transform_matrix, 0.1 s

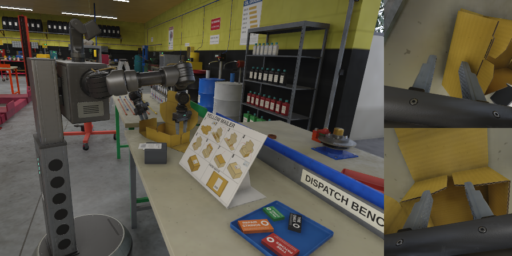R 561 -179 886, 1 0 -100, -99 -16 -1, 51. L 502 170 870, 12 -50 -86, 12 -85 51, 36. Base. Camera -288 -1354 1327, 60 75 -28, 79 -61 5
right matrix: 0.162 -0.987 0.010 0.561 -0.987 -0.162 0.001 -0.179 0.001 -0.010 -1.000 0.886; gripper: 0.051
left matrix: 0.986 0.115 0.117 0.502 0.159 -0.851 -0.501 0.170 0.042 0.513 -0.857 0.870; gripper: 0.036
base: 0.000 0.000 0.000

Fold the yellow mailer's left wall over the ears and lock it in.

right matrix: 0.162 -0.987 0.000 0.561 -0.987 -0.162 0.003 -0.181 -0.003 -0.001 -1.000 0.871; gripper: 0.052
left matrix: 0.979 0.087 0.185 0.509 0.162 -0.881 -0.444 0.153 0.124 0.464 -0.877 0.886; gripper: 0.064
